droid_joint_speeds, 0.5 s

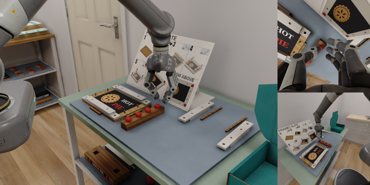R joints -32 45 -13 90 -3 54 30, 623 230 94, 1 -1 -100, 86 -51 1, 16, tips 0 -21 176, 30 19 178, 0 19 178, -30 19 178. Torso joints 778. Base. Camera 298 -665 563, 22 87 -43, 96 -27 -4

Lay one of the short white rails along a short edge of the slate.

[0.20, 0.27, -0.20, -0.47, 0.12, 0.31, 0.39, 0.89, 0.000, 0.000, 0.000, 0.000, 0.000, 0.000, 0.000, 0.000, 0.000, 0.000, 0.000, 0.000, 0.000, 0.000, 0.000, 0.000]
